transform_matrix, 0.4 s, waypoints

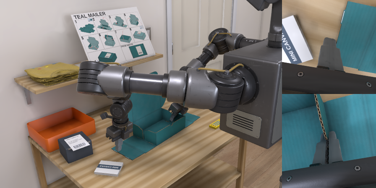R 583 -55 30, 47 5 -88, 11 -99 0, 2. L 525 338 52, 21 2 -98, 11 -99 0, 0. Camera -368 898 714, 73 -57 -37, -63 -77 -6
right matrix: 0.877 0.108 0.469 0.583 0.096 -0.994 0.050 -0.055 0.472 0.001 -0.882 0.030; gripper: 0.002
left matrix: 0.973 0.107 0.207 0.525 0.105 -0.994 0.022 0.338 0.208 0.000 -0.978 0.052; gripper: 0.000

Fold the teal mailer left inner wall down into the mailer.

right matrix: 0.877 0.107 0.468 0.585 0.076 -0.993 0.086 -0.057 0.474 -0.040 -0.879 0.026; gripper: 0.000
left matrix: 0.973 0.107 0.205 0.528 0.105 -0.994 0.022 0.335 0.207 0.000 -0.978 0.019
